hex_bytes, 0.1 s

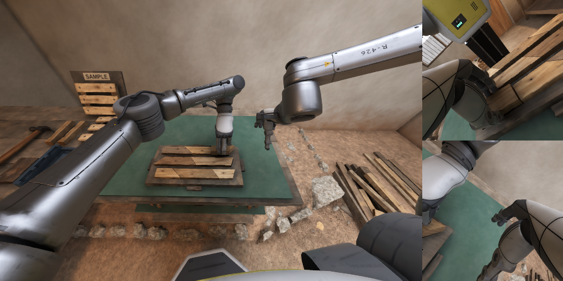R 199 384 406, 0 100 0, 3 0 100, 104, tips 9 -10 133, 26 112 135, 7 112 135, -11 43 71. L 44 461 408, 5 99 -16, 3 16 99, 34, tips 14 -25 134, 26 -75 135, 7 -74 135, -11 -47 60. Base. Head -9 45. Camera 524, 0 71 70, 100 0 0

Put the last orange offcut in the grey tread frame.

7FC80080180080080000080080080080080080080080080080080080080C8108047F58177FCD05800800800800800800800800800800800800800800800800800
